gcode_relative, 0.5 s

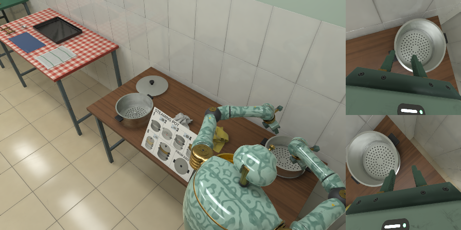R 570 -16 234, 40 -13 -91, -31 -95 0, 44. L 655 230 235, 47 -17 -87, -30 -95 2, 44. Base. Camera -449 -277 1462, 40 57 -72, 81 -59 -1

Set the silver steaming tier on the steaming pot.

T1 G91 G1 X-0.4 Y0.1 Z-27.5 A0.1 B-0.5 C0.0 S44.1
T2 G91 G1 X-1.0 Y0.6 Z-27.8
